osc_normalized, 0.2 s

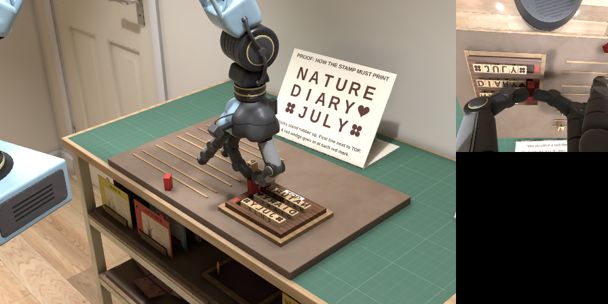R 480 -290 79, 2 3 -100, 29 96 3, 7, tips 0 -18 158, 30 118 163, 0 12 160, -30 113 166. Camera -443 -854 695, 74 49 -46, 53 -84 -5

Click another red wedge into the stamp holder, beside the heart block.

[-0.003, -0.003, -0.032, 0.000, 0.000, 0.000, 1.00, 0.000, 0.000, 0.000, 0.000, 0.000, 0.000, 0.000, 0.000, 0.000, 0.000, 0.000, 0.000]
